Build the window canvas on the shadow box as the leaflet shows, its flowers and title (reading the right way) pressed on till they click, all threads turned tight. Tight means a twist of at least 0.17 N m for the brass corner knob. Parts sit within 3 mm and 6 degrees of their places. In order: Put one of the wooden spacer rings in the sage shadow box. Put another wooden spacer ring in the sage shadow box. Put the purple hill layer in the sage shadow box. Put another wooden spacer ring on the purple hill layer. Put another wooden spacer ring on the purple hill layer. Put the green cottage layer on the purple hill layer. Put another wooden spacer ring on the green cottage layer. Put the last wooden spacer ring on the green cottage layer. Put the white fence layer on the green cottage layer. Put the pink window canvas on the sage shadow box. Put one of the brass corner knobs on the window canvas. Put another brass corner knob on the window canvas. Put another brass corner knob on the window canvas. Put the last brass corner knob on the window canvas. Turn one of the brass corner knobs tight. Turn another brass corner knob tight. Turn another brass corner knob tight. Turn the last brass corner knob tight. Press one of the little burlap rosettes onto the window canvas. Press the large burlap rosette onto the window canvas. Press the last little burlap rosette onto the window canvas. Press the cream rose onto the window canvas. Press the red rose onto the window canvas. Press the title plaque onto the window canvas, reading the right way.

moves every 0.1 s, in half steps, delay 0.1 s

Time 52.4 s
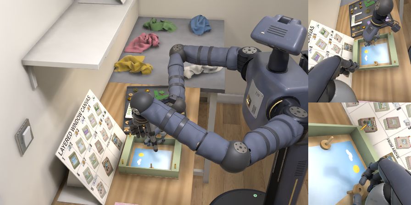C536 R497781555495599512407500463009t518529607i518562608m506544566r490541559l478540554e528710636 L495714486519597482531477408096t515512623i521394624m504394625r487393622l472396602e556688439

R500514500
R500530500
R500538500
R500536500
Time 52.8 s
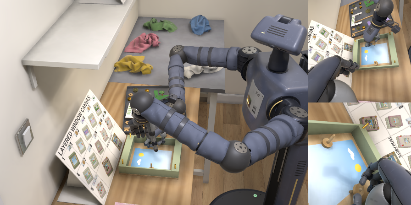C536 R498784555495599513407500463009t518529607i518562608m506544566r490541559l478540554e528712636 L495714486519597482531477408096t515512623i521394624m504394625r487393622l472396602e556688439

R500524500
R502512500t500501499i500497499
R502508498
R500504496
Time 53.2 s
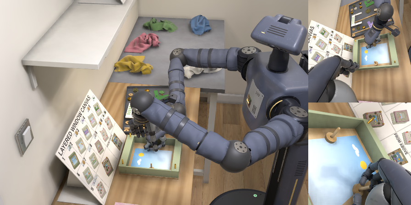C536 R497789555495599512407500463009t519529607i518562608m506544566r490541559l478540554e528715636 L495714486519597482531477408096t515512623i521394624m504394625r487393622l472396602e556688439

L500500498
hold
L500500498
hold
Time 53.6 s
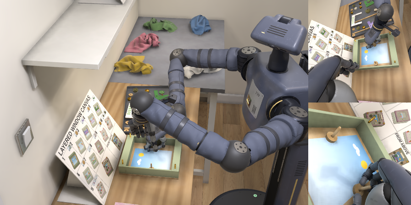C536 R497790555495599512407500463009t518529607i518562608m506544566r490541559l478540554e528716635 L495714486519597482531477408096t515512623i521394624m504394625r487393622l472396602e556688439

Ri500499500
Rt500499500i500501500
Rt500497500i500502500
Rt500496500i500503500
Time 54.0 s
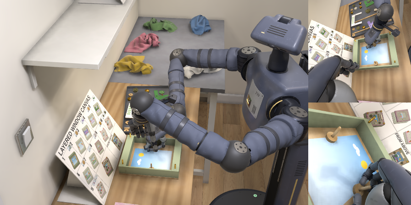C536 R497790555495599512407500463009t518529607i518563608m506544566r490541559l478540554e528716635 L495714486519597482531477408096t515512623i521394624m504394625r487393622l472396602e556688439

Rt499495501i499504500
R500500500t499498500i499505500m500499503r500500502l500500502 L500500500
Rm500498505r500498503l500500503
Ri500502499m500498506r500498504
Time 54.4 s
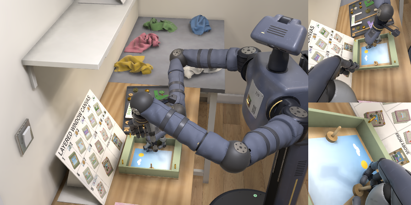C536 R497790555495599512407500463017t518524607i517568608m506543567r490541560l478540554e528716635 L495714486519597482531477408096t515512623i521394624m504394625r487393622l472396602e556688439

Rm500500505
R500496500m500501505r500500502l500500502
R500488500t499500500m500502505r500500502e496486494
R500476500m500503505
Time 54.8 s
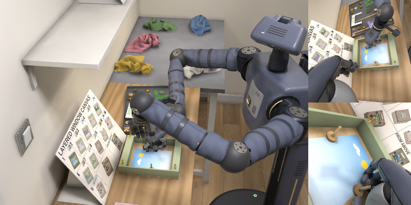C536 R497790555495599512407500463016t518524607i517569607m506542573r490539564l478540557e528716635 L495714486519597482531477408096t515512623i521394624m504394625r487393622l472396602e556688439

R502458498m500502502r500501502l501499502
R502446502m500500498
R499450518500502500500m500500498l500499501
R497464536496504500500m500499497
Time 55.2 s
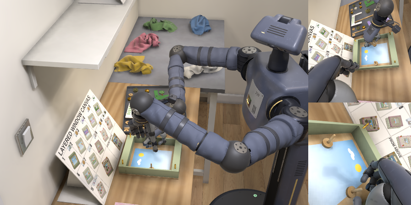C536 R498782555495599512407500463018t517524607i517570607m506544577r490540566l479540560e528711636 L495714486519597482531477408096t515512623i521394624m504394625r487393622l472396602e556688439

R497482562492508497500
R498492586490510495500e548486586
R498498606488510495500l501500500e567488601
R497498616486512497500e583492604
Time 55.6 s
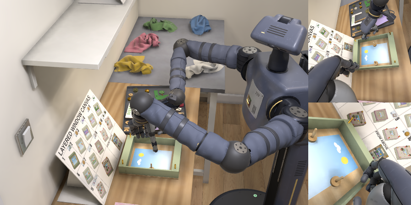C536 R497777567497600508405500468017t517524607i517570607m506543574r490540566l478539560e535707649 L494714486519597482531477408096t515512623i521394624m504394625r487393622l472396602e556688439

R497502622484514497500e595492601
R497500620484514497500
R498500608486512497500 L500500500
R497502592490508497500
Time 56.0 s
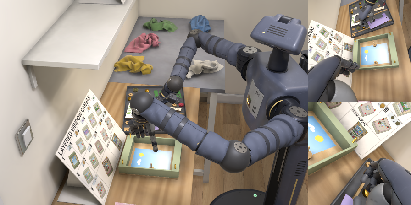C536 R497777592499600497403499477017t517524607i517570607m506543574r490540566l479539560e554706670 L495714486519597482531477408096t515512623i521394624m504394625r487393622l472396602e556688439

R497516564492506499500
R497532538496504500500
R499546516498502500500
R500548506
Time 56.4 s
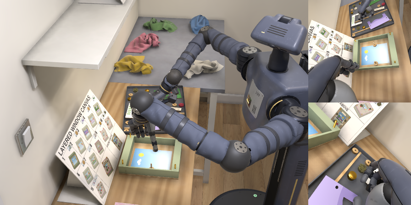C536 R497780606500600491402498482017t517524607i517570607m506543574r490540566l479539560e566706677 L495714486519597482531477408096t515512623i521394624m504394625r487393622l472396602e556688439

R502530500
hold
hold
hold
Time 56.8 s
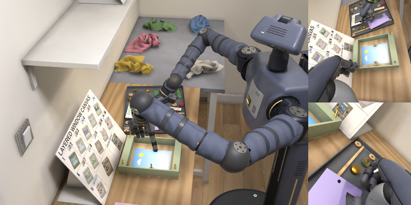C536 R497787607500600490402498482017t517524607i517570607m506543574r490540566l479539560e565708677 L494714486519597482531477408096t515512623i521394624m504394625r487393622l472396602e556688439

R498506500
R498512500
R500516500
R500516498
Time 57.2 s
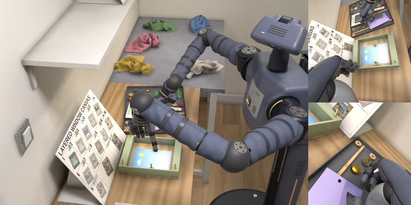C536 R496788607500600490402498482017t517524607i517570607m506543574r490540566l479539560e565709677 L495714486519597482531477408096t515512623i521394624m504394625r487393622l472396602e556688439

R500516498
R500512500
hold
hold
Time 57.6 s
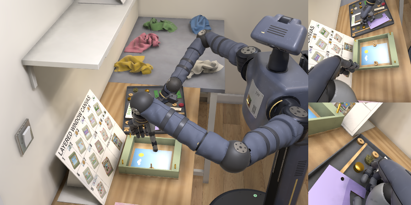C536 R496791607500600490402498482017t517524607i517570607m506543574r490540566l479539560e564710676 L494714486519597482531477408096t515512623i521394624m504394625r487393622l472396602e556688439

hold
Rt501505500i501495501
hold
Ri501495500
Ri500494500
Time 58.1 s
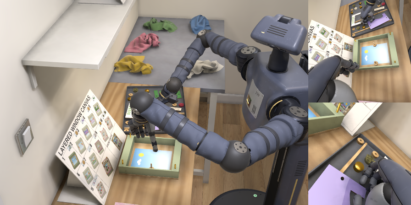C536 R496791607500600490402498482011t517528607i518565608m506543574r490540566l479539560e564710676 L495714486519597482531477408096t515512623i521394624m504394625r487393622l472396602e556688439

Rt500501500i500494500
Rt500502500i500495500
Rt500499499i500499499
Rt500503498i501497497m500500499r500500499l500500499
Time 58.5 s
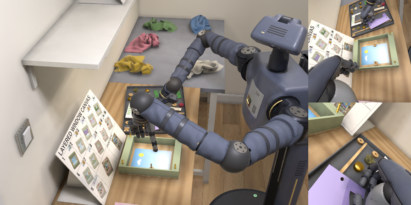C536 R496791607500600490402498482008t518529607i518560609m506543574r490540566l479539560e564710676 L495714486519597482531477408096t515512623i521394624m504394625r487393622l472396602e556688439

Rm500500497r500500497l500500498
Rt500504498i501496498l500500497
Rt500504498i501494498m500500497r500500497
Ri501493497m500500497r500500497l500500498
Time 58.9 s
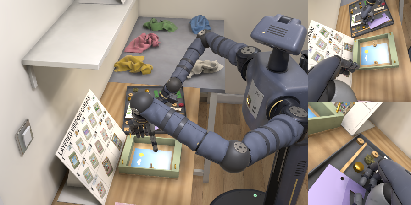C536 R496791607500600490402498482007t518531606i518561608m506543571r490540564l479539557e564710676 L495714486519597482531477408096t515512623i521394624m504394625r487393622l472396602e556688439

Rt500504498i501492497m500500497l500501498
R500496500t500505497m500500497r499501497l500501498
R500486500t500506497i501491496l500501498
R500474500t500507496m500501498r500501498l500501498
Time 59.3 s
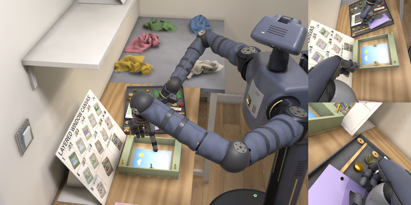C536 R496791607500600490402498482007t518531607i518561608m506543567r490541560l479540555e564710676 L495714486519597482531477408096t515512623i521394624m504394625r487393622l472396602e556688439

R500464500i502490495m500501498r500501498l500501498
R502448498t500508495m500501498r500501498e510478507
R500426500e513470509
R500408500t500509495i502489494m500500498r500501498l500500499
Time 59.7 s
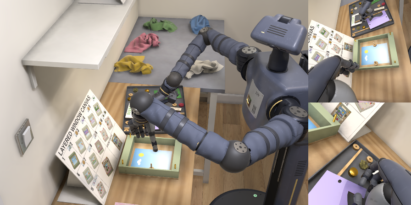C536 R496781607499600491402498482007t518531607i518561608m506545565r490542558l478541553e566707677 L494714486519597482531477408096t515512623i521394624m504394625r487393622l472396602e556688439

R500402498
R503410486500494498500
R507422466502486498500
R508446446502478500500 L500500500
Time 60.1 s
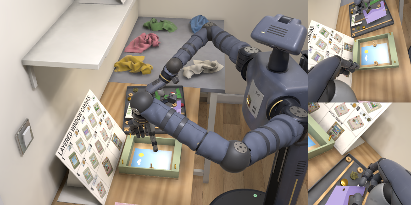C536 R497762605500600491402498479007t518531607i518561608m506544563r490543556l478541552e569702679 L495714486519597482531477408096t515512623i521394624m504394625r487393622l472396602e556688439

R509474430502470500500
R510496423502468500500
R512502423502468500500e448490466
R512504423502466500500e450488468
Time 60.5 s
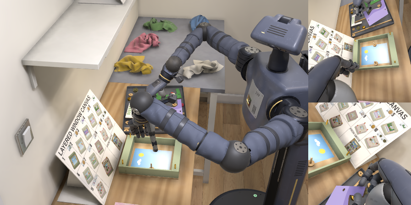C536 R499757590502600493409498459007t518531607i518561608m506544563r490543556l478541552e561700675 L495714486519597482531477408096t515512623i521394624m504394625r487393622l472396602e556688439

R512502423502466500500e449492462
R514502423502468500500e447494456
R514504423502468502500e449496454
R512502423502466502500
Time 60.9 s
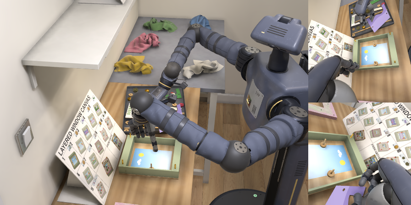C536 R501758574503600495421499438007t518531607i518561608m506544563r490543556l478541552e550698667 L495714486519597482531477408096t515512623i521394624m504394625r487393622l472396602e556688439

R512502423500466500500
R512500423500468502500
R512502423502468502500
R514504423502468502500e456496439
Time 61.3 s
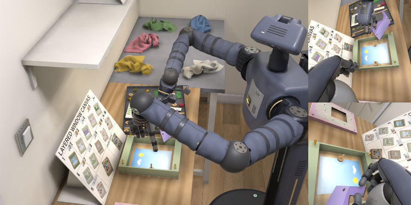C536 R504758558502600497439499421007t518531607i518561608m506544563r490543556l478541552e540697656 L495714486519597482531477408096t515512623i521394624m504394625r487393622l472396602e556688439

R514504423500468502500e460496439
R512502423500466502500e463500435
R512502423500466502500e465502431
R514502423502468502500e469502434
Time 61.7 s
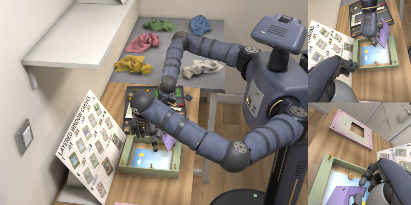C536 R506759541502600499460500408007t518531607i518561608m506544563r490543556l478541552e531697643 L495714486519597482531477408096t515512623i521394624m504394625r487393622l472396602e556688439

R514502425500468502500e473506434
R511504433500472502500
R508506448500478502500
R507516466500486502500
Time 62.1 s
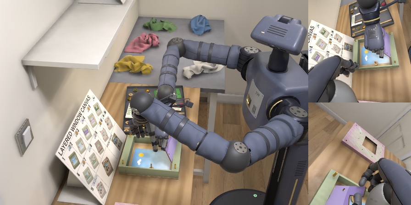C536 R508760526500600500481500402007t518531607i518561608m506544563r490543556l478541552e525698629 L495714486519597482531477408096t515512623i521394624m504394625r487393622l472396602e556688439

R503530486
R500530498
R502518502
hold
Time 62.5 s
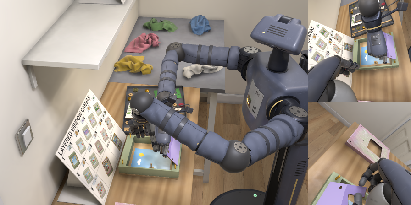C536 R509765523500600500486500401007t518531607i518561609m506544563r490543556l478541552e523702624 L495714486519597482531477408096t515512623i521394624m504394625r487393622l472396602e556688439

hold
R500500500
R496506502
R488518501
R488528501
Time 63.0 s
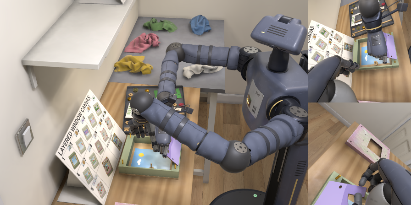C536 R509765523500600500486500401007t518531607i518561609m506544563r490543556l478541552e523702624 L495714486519597482531477408096t515512623i521394624m504394625r487393622l472396602e556688439

R492532501
R496532502
R500532500e499510492
R504530498
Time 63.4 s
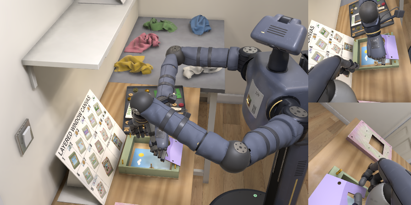C536 R507772523500600500486500401007t518531607i518561609m506544563r490543556l478541552e523706624 L495714486519597482531477408096t515512623i521394624m504394625r487393622l472396602e556688439

R506528498
R506522500
hold
hold
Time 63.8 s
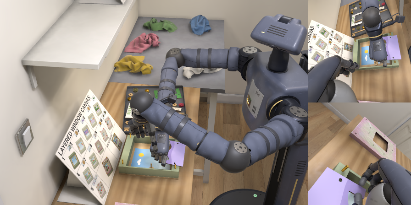C536 R508778523500600500485500401007t518531607i518561609m506544563r490543556l478541552e523708623 L495714486519597482531477408096t515512623i521394624m504394625r487393622l472396602e556688439

hold
R504506500
R508512499
hold
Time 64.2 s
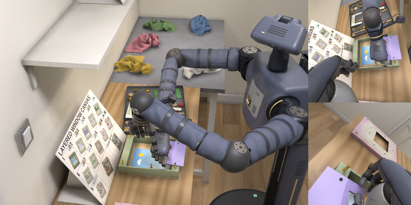C536 R508779523500600500486500401007t518531607i518561609m506544563r490543556l478541552e523709623 L495714486519597482531477408096t515512623i521394624m504394625r487393622l472396602e556688439

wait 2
Rt500505497i501494497
R500502500t501500500i500499500
Rt500498500i500502500
Rt500496501i500503500
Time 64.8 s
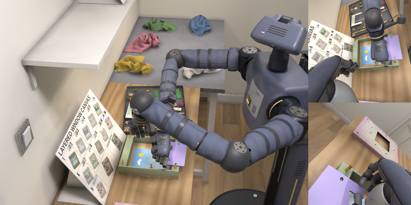C536 R509780523500600500485500401007t518531607i518561609m506544563r490543556l478541552e523709622 L495714486519597482531477408096t515512623i521394624m504394625r487393622l472396602e556688439

Rt499495500i499505500
Rt499493501i499509500m500499504r500499502l500500502
Rt499496499i499507499m500499507r500497504l500500503
Rm500499507r500498506l501498505
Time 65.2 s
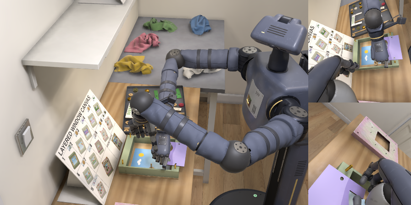C536 R509780523500600500485500401015t517525607i517567609m506544564r490542557l478541552e523710622 L495714486519597482531477408096t515512623i521394624m504394625r487393622l472396602e556688439

Ri500501499m500500506l501499503
Rm500500504
R500496500r500500502l500500502
R500492500r500500502
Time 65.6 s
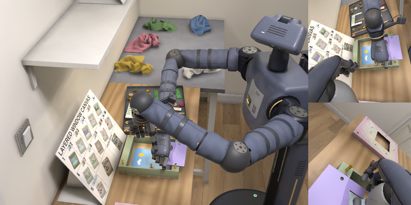C536 R509780523500600500485500401019t517523607i517571608m506543573r490540563l478540556e523710622 L495714486519597482531477408096t515512623i521394624m504394625r487393622l472396602e556688439

R500486502m500500501r500500502
R502478502r500500502l500500501
R500468500
R500458500
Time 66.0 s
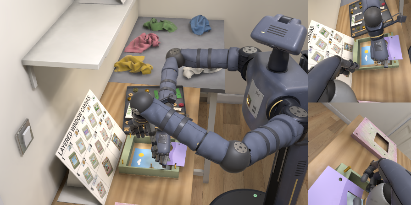C536 R509777523500600500486500401019t517523607i517571608m506543574r490540565l478540558e523708623 L495714486519597482531477408096t515512623i521394624m504394625r487393622l472396602e556688439

R500450500l501499501
R500448500
R500460500e500474502
R500480500
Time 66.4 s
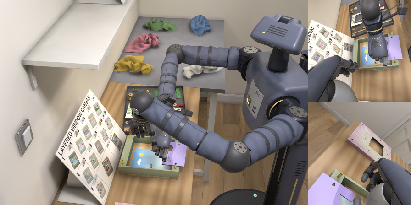C536 R509767523500600500485500401019t517523607i517571608m506543574r490540566l479539560e523703624 L495714486519597482531477408096t515512623i521394624m504394625r487393622l472396602e556688439

hold
hold
hold
hold
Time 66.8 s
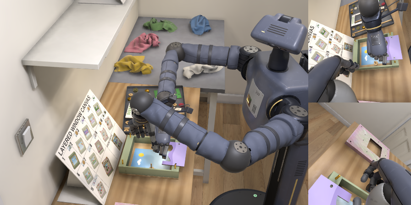C536 R509765523500600500485500401019t517523607i517571608m506543574r490540566l479539560e523701624 L495714486519597482531477408096t515512623i521394624m504394625r487393622l472396602e556688439

R502500500
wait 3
Rt500500501i500501502m500500501
Rt501495509i500508511m499501512
Rt502482516i501521517m498515535
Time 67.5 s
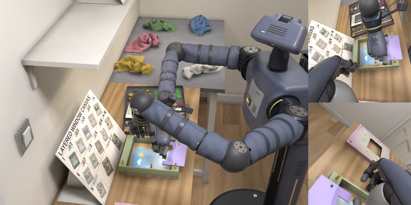C536 R509765523500600500485500401019t517523607i517571608m506543574r490540566l479539560e523701624 L495714486519597482531477408096t515512623i521394624m504394625r487393622l472396602e556688439

Rt499471515i505529513m499537546
Rt500472507i506521505m501557536
Rt498482501i505509501m502542517
Rt498492499i503505499m501527502
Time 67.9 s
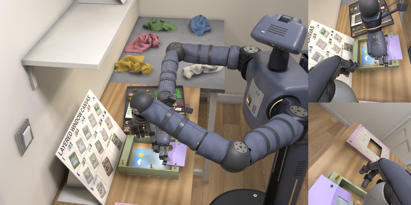C536 R509765523500600500485500401079t517495624i521601625m505578623r490540566l479539560e523701624 L495714486519597482531477408096t515512623i521394624m504394625r487393622l472396602e556688439

Rm500512498
Rm500507499
hold
R502496502500502500500t500507501i500494501m500495500
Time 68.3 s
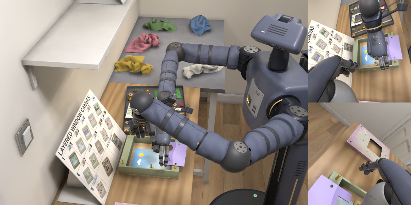C536 R509765523500600500485500401096t515488623i524606624m506606625r490540566l479539560e523701624 L495714486519597482531477408096t515512623i521394624m504394625r487393622l472396602e556688439

R504490502500508500500m500495500
R508492507500522500500t500505501i500495501m500495500
R511500511500540500500t500504501i500498500m500499500
R515508515500554500500t500500501i500499500m500498500
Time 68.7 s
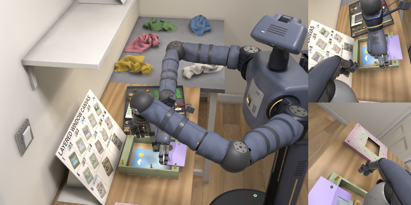C536 R510764523500600500478500402091t515494624i523600625m506601625r490540566l479539560e524700625 L495714486519597482531477408096t515512623i521394624m504394625r487393622l472396602e556688439

R517512517500562500500
R519514517500566498500t500499500i500501500e497516492
R519512515500568500500e493516481
R519512515500568500500e494518471 Le498504502
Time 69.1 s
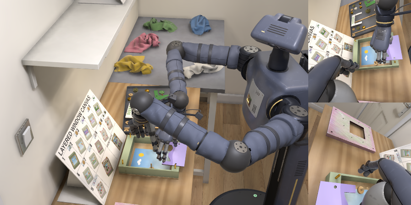C536 R513766527500600500439500421090t515494625i523599625m506600625r490540566l479539560e524701626 L495714486519597482531477408096t515512623i521394624m504394625r487393622l472396602e556688439

R519512517500568500500e493520463
R519512517500568500500
R519512517502568500500
R519512515502566498500
